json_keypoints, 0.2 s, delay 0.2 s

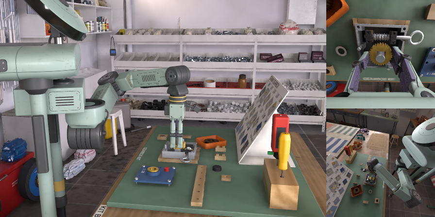R 552 55 74, 0 0 -100, -31 -95 0, 56. Base. Camera 269 -1188 502, 18 96 -23, 98 -18 -1
{"arm": {"points": [552.8, 55.1, 194.3, 564.1, 90.7, 74.2, 540.5, 18.8, 74.5]}, "base": [0.0, 0.0, 0.000]}

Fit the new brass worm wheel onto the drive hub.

{"arm": {"points": [553.0, 55.1, 185.2, 562.9, 86.4, 65.1, 542.1, 23.0, 65.4]}, "base": [-0.1, 0.1, 0.000]}
